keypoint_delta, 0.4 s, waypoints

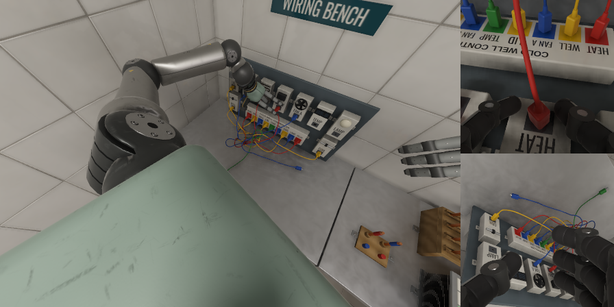R 392 275 161, -25 90 37, -96 -18 -20, 27, tips 0 -23 145, 23 21 146, 0 21 146, -23 21 146. L 146 500 618, 44 83 35, -75 12 66, 28, tips 0 24 145, 23 -98 133, 0 -22 147, -23 -102 130. Base. Camera 1573, 0 84 54, 100 0 0

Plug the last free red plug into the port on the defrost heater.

R500500500496499499505501500t500500500i500500500m500500500r500500500 L494488494502499496496499502t500499500i500494495m500501500r500499500 B500500500
